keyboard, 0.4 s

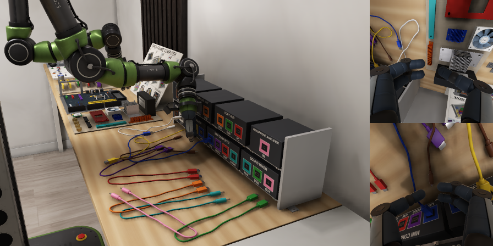R 23 471 1071, 10 99 0, 2 0 100, 21, tips 0 -19 129, 12 19 130, -12 19 130. L -256 381 1394, 26 95 -15, -37 24 90, 23, tips 0 21 129, 12 -19 130, -12 -19 131. Base. Camera 1305, 0 36 93, 100 0 0

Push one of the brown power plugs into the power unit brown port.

R> f40 s1 x1
